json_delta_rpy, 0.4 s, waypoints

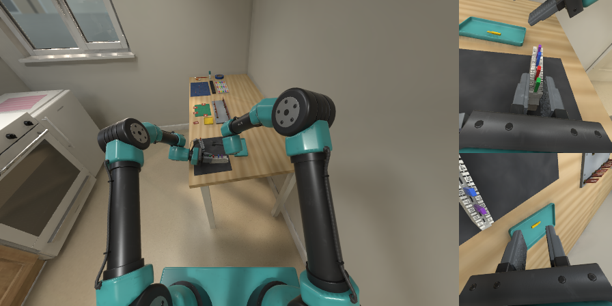R 710 -8 102, 72 4 -69, 69 7 72, 32. L 673 117 41, 6 -96 -26, -100 -6 0, 20. Camera 51 0 704, 71 0 -71, 0 -100 0

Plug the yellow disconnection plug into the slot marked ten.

{"right": {"position": {"x": 45.3, "y": -25.4, "z": -8.5}, "rotation": {"roll": 31.5, "pitch": 5.0, "yaw": -28.9}}, "left": {"position": {"x": -0.1, "y": 0.1, "z": -2.0}, "rotation": {"roll": 0.1, "pitch": 0.1, "yaw": 0.0}, "grip": 0.00}}
